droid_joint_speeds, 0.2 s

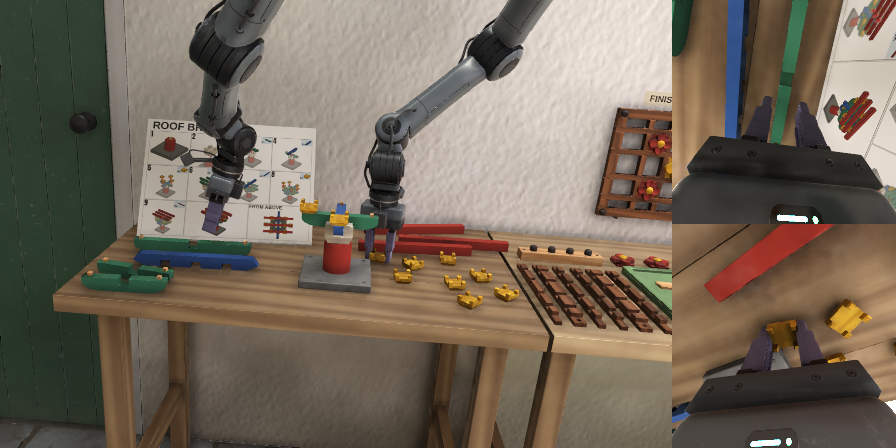R joints 42 16 -105 69 -45 -32 5, 311 -80 22, 0 0 -100, -76 -66 0, 36. L joints 31 19 -49 51 -38 -56 -48, 517 246 72, 14 22 -97, 85 -53 0, 34. Torso joints 774. Base. Camera -670 707 508, 79 -53 -32, -54 -84 7

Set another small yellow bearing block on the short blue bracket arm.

[0.20, 0.19, 0.06, 0.57, -0.35, -0.16, 0.25, 1.00, 0.00, 0.00, 0.00, 0.00, 0.00, 0.00, 0.00, 0.63, -0.001, 0.000, 0.000, 0.00]
